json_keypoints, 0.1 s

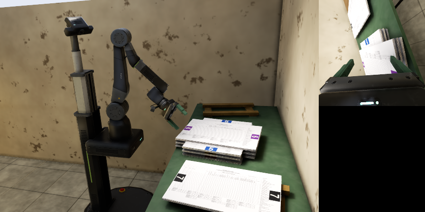R 469 -70 987, 76 -39 -53, -47 24 -85, 110. Base. Camera 777 -1440 1562, -28 90 -33, 96 28 -6
{"arm": {"points": [378.6, -23.6, 1050.2, 499.8, -85.8, 1042.3, 439.0, -54.2, 931.8]}, "base": [0.0, 0.0, 0.000]}

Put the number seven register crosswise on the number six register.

{"arm": {"points": [377.7, -78.9, 1046.4, 501.6, -136.0, 1046.3, 445.1, -110.6, 932.0]}}
